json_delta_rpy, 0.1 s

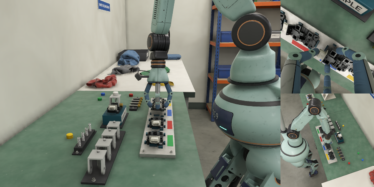R 265 -140 53, 5 19 -98, -24 -95 -19, 53, tips 0 -33 146, 30 18 146, -31 18 146. Base. Camera 471 773 364, -14 -95 -27, -99 15 -2

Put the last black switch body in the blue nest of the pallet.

{"arm": {"position": {"x": 0.9, "y": 1.0, "z": -4.2}, "rotation": {"roll": -0.5, "pitch": 0.5, "yaw": -0.5}, "grip": 0.27}}
